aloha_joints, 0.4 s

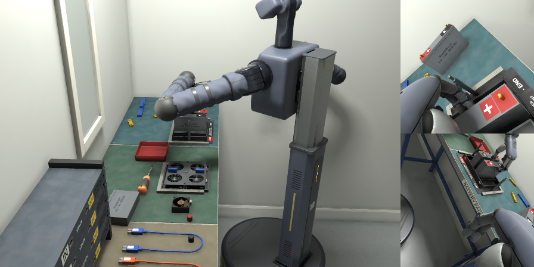R joints -32 57 50 135 107 -94 -46, 272 -330 151, 0 0 -100, 27 96 0, 60, tips 15 10 124, 24 84 125, 6 85 125, -10 40 66, -21 39 60. L joints 65 59 -75 128 67 -58 15, 432 132 93, 1 2 -100, -59 81 1, 36, tips 15 -21 124, 23 -72 125, 7 -72 126, -10 -41 63, -21 -39 57. Torso joints 713. Base. Camera -726 1514 874, 56 -70 -45, -78 -63 0
[1.141, 1.032, -1.306, 2.229, 1.166, -1.004, 0.258, 0.37, 0.015, -0.021, 0.124, 0.023, -0.072, 0.125, 0.007, -0.072, 0.126, -0.010, -0.041, 0.063, -0.021, -0.039, 0.057, -0.551, 0.987, 0.864, 2.360, 1.871, -1.643, -0.807, 0.62, 0.015, 0.010, 0.124, 0.024, 0.084, 0.125, 0.006, 0.085, 0.125, -0.010, 0.040, 0.066, -0.021, 0.039, 0.060, 0.713, 0.000, 0.000, 0.000]

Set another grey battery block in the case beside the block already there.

[1.020, 1.014, -1.173, 2.231, 1.148, -1.058, 0.226, 0.39, 0.016, -0.020, 0.124, 0.023, -0.072, 0.125, 0.007, -0.072, 0.126, -0.010, -0.041, 0.066, -0.021, -0.039, 0.059, -0.552, 0.984, 0.862, 2.361, 1.868, -1.642, -0.809, 0.63, 0.015, 0.009, 0.124, 0.023, 0.085, 0.125, 0.006, 0.084, 0.125, -0.010, 0.041, 0.066, -0.021, 0.039, 0.059, 0.714, 0.000, 0.000, 0.000]
